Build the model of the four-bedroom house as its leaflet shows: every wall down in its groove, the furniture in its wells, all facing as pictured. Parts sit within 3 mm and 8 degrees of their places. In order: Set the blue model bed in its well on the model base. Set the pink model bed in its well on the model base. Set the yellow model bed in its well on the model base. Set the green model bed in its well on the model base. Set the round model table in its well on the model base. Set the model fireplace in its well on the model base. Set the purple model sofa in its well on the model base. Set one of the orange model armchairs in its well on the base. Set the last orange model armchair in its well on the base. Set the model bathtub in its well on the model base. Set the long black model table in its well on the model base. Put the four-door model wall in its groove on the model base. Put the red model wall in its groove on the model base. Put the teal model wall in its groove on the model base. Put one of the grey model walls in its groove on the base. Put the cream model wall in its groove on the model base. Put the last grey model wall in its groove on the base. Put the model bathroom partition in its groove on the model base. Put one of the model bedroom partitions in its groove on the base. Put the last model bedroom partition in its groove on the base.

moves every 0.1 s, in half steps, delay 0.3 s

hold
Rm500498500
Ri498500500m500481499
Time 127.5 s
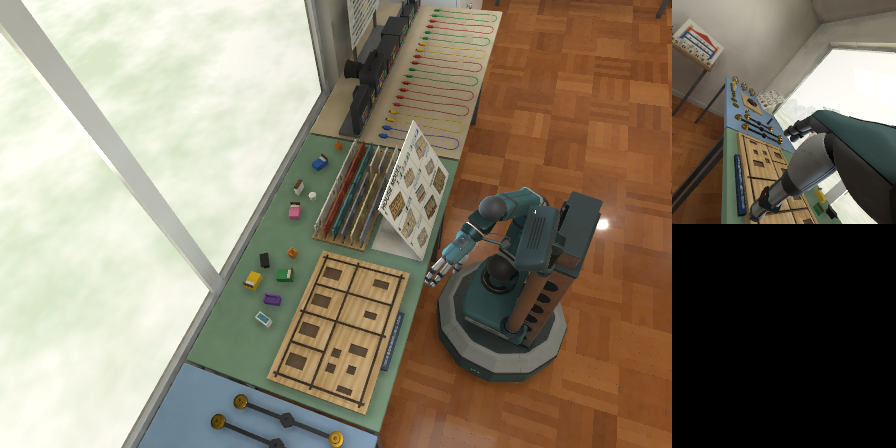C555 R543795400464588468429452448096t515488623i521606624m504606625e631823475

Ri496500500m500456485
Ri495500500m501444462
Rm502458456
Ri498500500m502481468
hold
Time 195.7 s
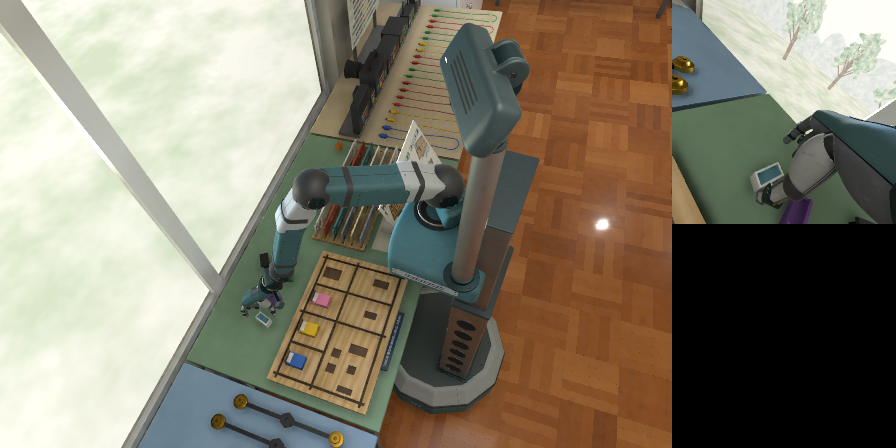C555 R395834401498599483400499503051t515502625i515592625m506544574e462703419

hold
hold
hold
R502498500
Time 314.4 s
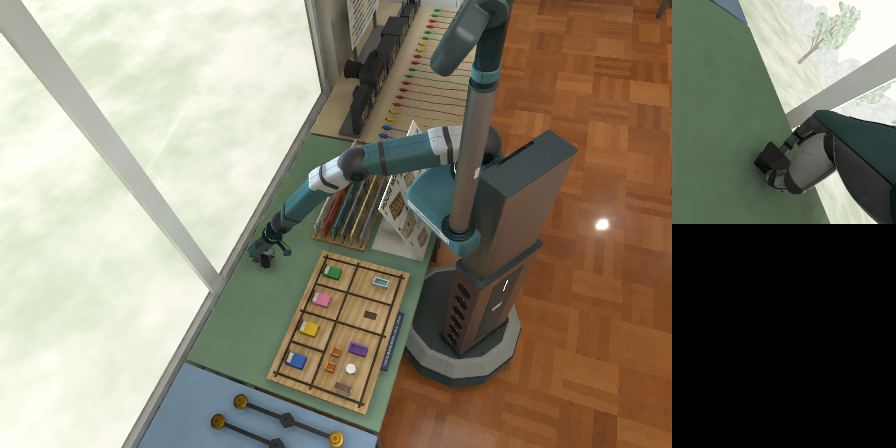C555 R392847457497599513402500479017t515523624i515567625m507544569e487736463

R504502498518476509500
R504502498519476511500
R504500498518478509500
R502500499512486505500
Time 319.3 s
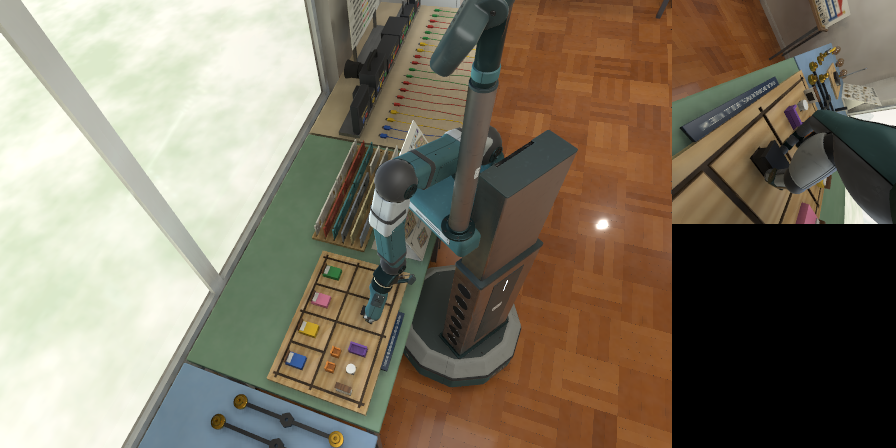C555 R486841397470593523466513407016t516525624i516566626m507545563e511700415

R505502497497498504500
R504504500495498507500
R505506502492498511500
R504508504490500512500
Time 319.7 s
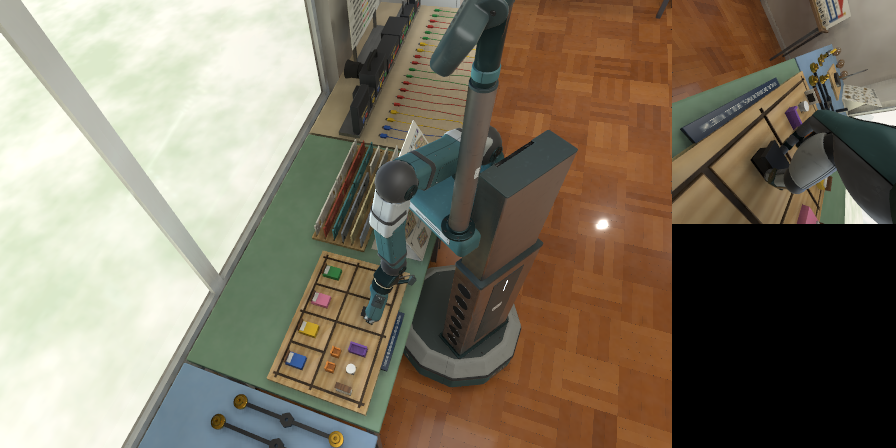C555 R486842396470592523467512406016t516525624i516566626m507545563e511700414

R503510505490500512500
R501512506493500508500
R498512505
R497510504498502501500
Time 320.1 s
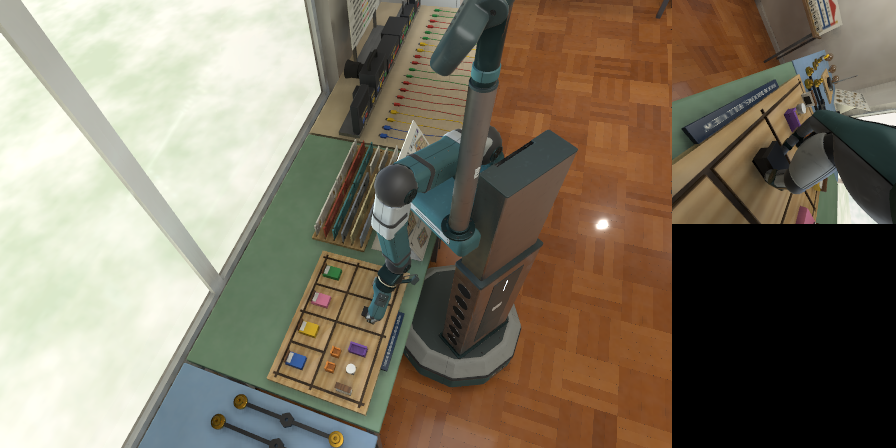C555 R487842396463591518467505406016t516524624i515565625m507545563e511703414

hold
R500504500500500500500
R498504501
R499502503
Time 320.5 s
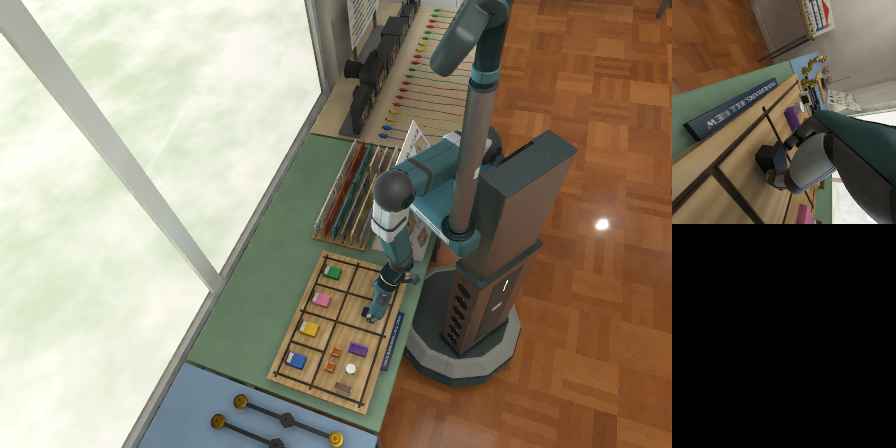C555 R487844397460590515466501406016t516524624i516565625m507545563e510706413

R501494502
R500486500
R500480500
R500480500
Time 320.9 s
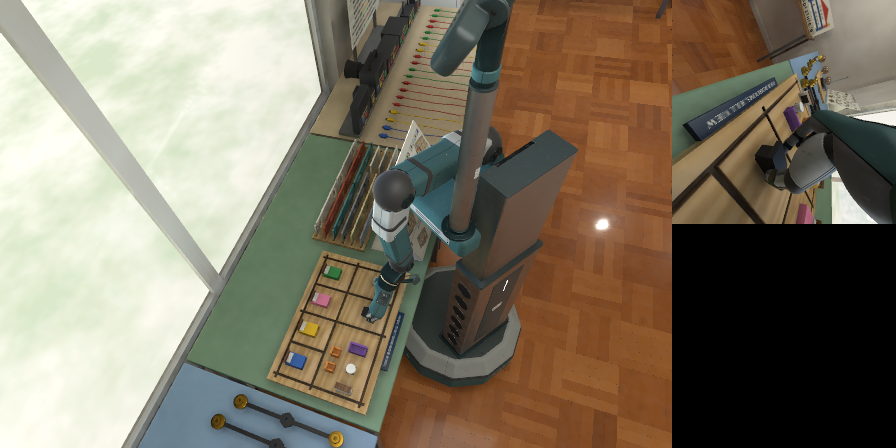C555 R487843397460590515466501406016t516524624i516565625m507545563e510706413

R500488500
hold
hold
R501498502
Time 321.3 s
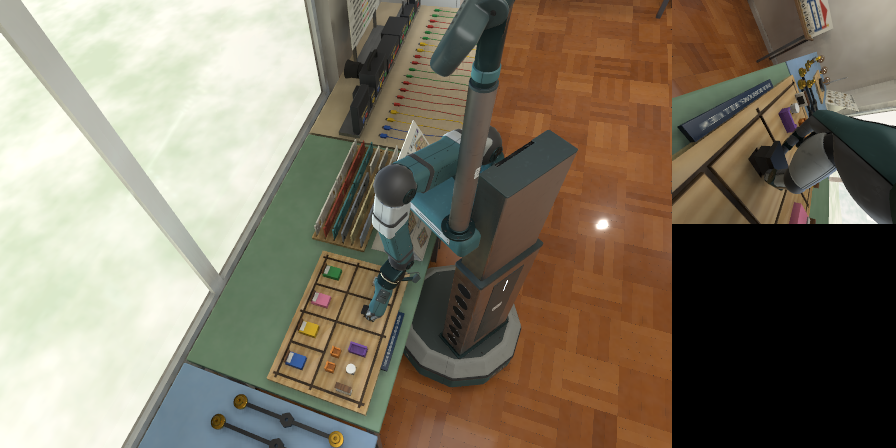C555 R487840397460590515466501406016t516524624i516565625m507545563e510703414

hold
hold
hold
R497502499503500496500
R495504498507500492500
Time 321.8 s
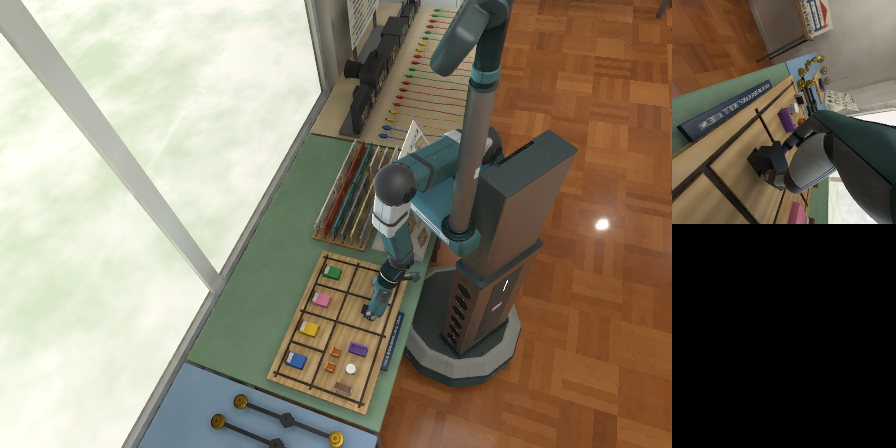C555 R487839397460590515466501406016t516524624i516565625m507545563e511702414

R493504499511500490500
R493502499510500488500
R495500498509500491500
R497502499507500492500
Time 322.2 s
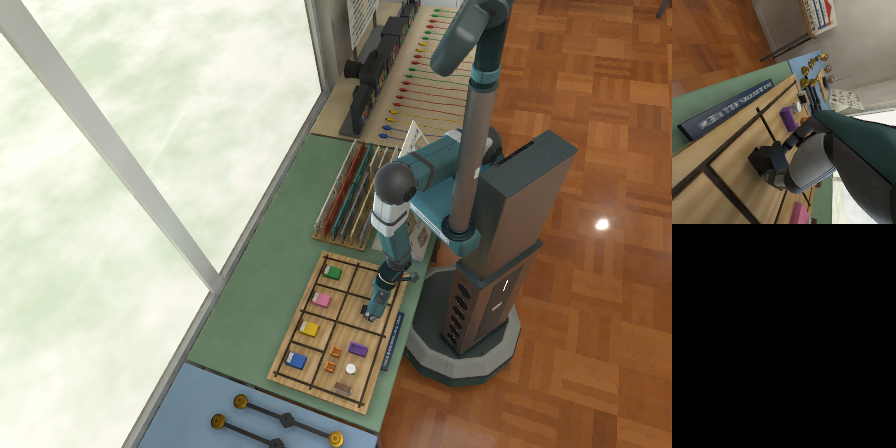C555 R486840397463591518466505406016t516524624i516565625m507545563e511701415

R499504498
R500506500
R501506502t501519495
R500504500
